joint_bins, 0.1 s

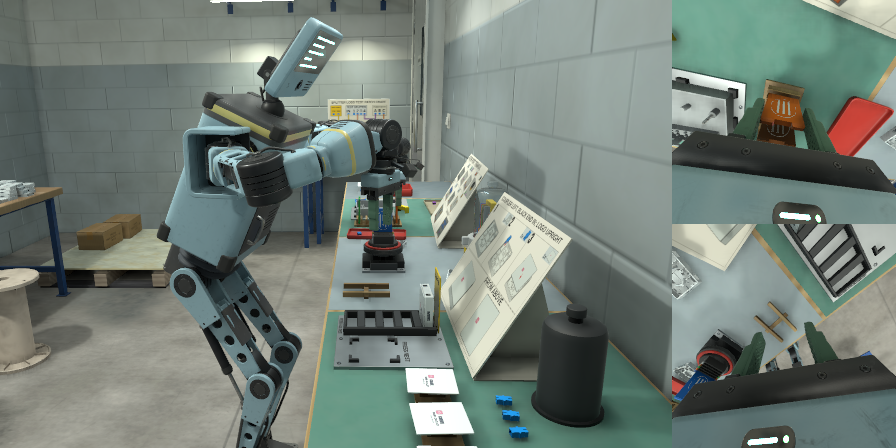R joints 114 58 -75 109 -86 104 -107, 469 -301 204, 0 0 -100, -35 -94 0, 56. L joints 131 81 -114 104 -90 82 32, 432 489 94, 0 1 -100, 16 -99 -1, 53. Torso joints 422. Base. Camera 630 -1511 506, -21 95 -24, 98 21 -1

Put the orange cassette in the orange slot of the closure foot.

128 128 128 128 128 128 128 130 132 129 133 130 130 136 129 101 128 128 128 128
